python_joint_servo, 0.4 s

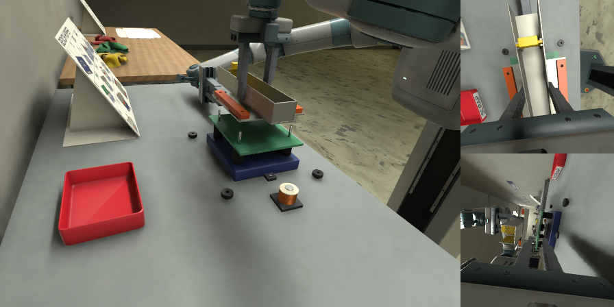R joints 64 49 -83 63 -9 89 -19, 605 -246 885, -23 97 0, 0 0 -100, 25. L joints 98 10 -85 95 98 -95 9, 557 -47 969, 0 0 -100, -97 -24 0, 56. Torso joints 620. Base. Camera 736 568 1175, -18 -84 -51, -98 17 7
right.servo_j([1.118, 0.857, -1.451, 1.096, -0.164, 1.558, -0.338])
right.gripper.move(0.025)
left.servo_j([1.702, 0.182, -1.487, 1.664, 1.705, -1.666, 0.160])
left.gripper.move(0.056)
torso.move(0.620)
base.move(0.000, 0.000, 0.000)

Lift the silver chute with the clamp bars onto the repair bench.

right.servo_j([1.112, 0.850, -1.483, 1.278, -0.154, 1.365, -0.343])
left.servo_j([1.754, 0.245, -1.453, 1.656, 1.758, -1.713, 0.102])
left.gripper.move(0.040)
